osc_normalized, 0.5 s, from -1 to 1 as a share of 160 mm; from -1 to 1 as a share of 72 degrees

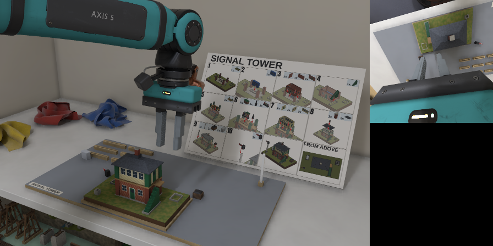R 578 -251 144, -12 2 -99, 15 99 0, 28. Camera -62 -475 450, 89 27 -36, 29 -96 2

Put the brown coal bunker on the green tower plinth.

[0.143, -0.291, -0.471, 0.014, 0.078, 0.009, 0.50]
